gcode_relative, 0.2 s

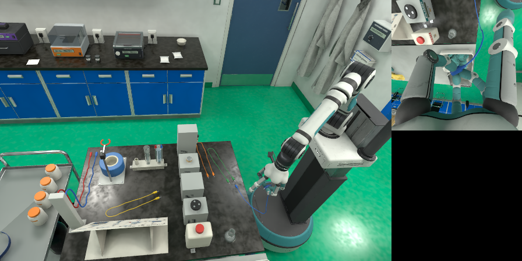R 534 346 442, 15 9 -98, -55 84 -1, 10, tips 0 -13 131, 100 -32 140, 7 11 132, -8 10 132, -89 -29 145. Base. Camera 967 848 1330, -12 -70 -71, -99 10 8

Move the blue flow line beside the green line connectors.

G91 G1 X-3.0 Y34.8 Z-34.5 A-1.9 B3.2 C2.5 S0.0
